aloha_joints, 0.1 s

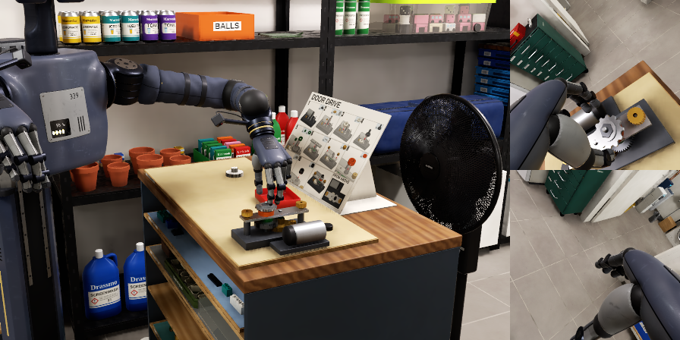R joints 2 113 14 121 95 -62 40, 454 -353 306, 0 0 -100, 100 0 0, 96, tips 15 -12 123, 21 106 124, 4 106 125, -13 107 122, -28 104 102. L joints 68 61 -68 112 69 -61 20, 539 224 128, 0 0 -100, -87 50 0, 61, tips 15 -8 124, 24 -85 125, 6 -85 125, -10 -40 66, -21 -39 59. Torso joints 671. Base. Camera 1283 -882 590, -55 78 -29, 82 58 0
[1.184, 1.068, -1.182, 1.951, 1.202, -1.069, 0.358, 0.64, 0.015, -0.008, 0.124, 0.024, -0.085, 0.125, 0.006, -0.085, 0.125, -0.010, -0.040, 0.066, -0.021, -0.039, 0.059, 0.043, 1.966, 0.247, 2.120, 1.663, -1.075, 0.693, 1.00, 0.015, -0.012, 0.123, 0.021, 0.106, 0.124, 0.004, 0.106, 0.125, -0.013, 0.107, 0.122, -0.028, 0.104, 0.102, 0.671, 0.000, 0.000, 0.000]

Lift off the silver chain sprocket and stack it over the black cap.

[1.183, 1.068, -1.182, 1.949, 1.206, -1.067, 0.353, 0.64, 0.015, -0.008, 0.124, 0.024, -0.085, 0.125, 0.006, -0.085, 0.125, -0.010, -0.040, 0.066, -0.021, -0.039, 0.059, 0.044, 1.965, 0.246, 2.120, 1.663, -1.075, 0.692, 1.00, 0.015, -0.012, 0.123, 0.021, 0.106, 0.124, 0.004, 0.106, 0.125, -0.013, 0.107, 0.122, -0.028, 0.104, 0.102, 0.671, 0.000, 0.000, 0.000]
